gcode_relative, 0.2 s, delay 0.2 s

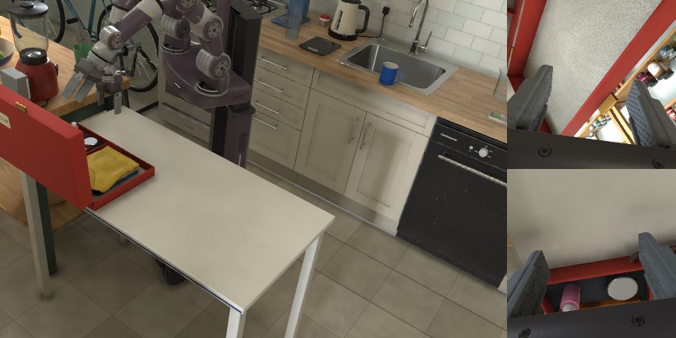R 400 -35 932, 0 0 -100, -43 90 0, 88. L 601 288 1178, 63 12 -77, 56 62 55, 73. Base. Camera 905 1857 2048, -45 -68 -58, -87 47 12

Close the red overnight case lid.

T1 G91 G1 X-26.8 Y-20.3 Z1.5 A0.2 B-0.2 C0.0 S92.0
T2 G91 G1 X12.2 Y6.5 Z-1.8 A3.4 B0.4 C-3.6 S73.9
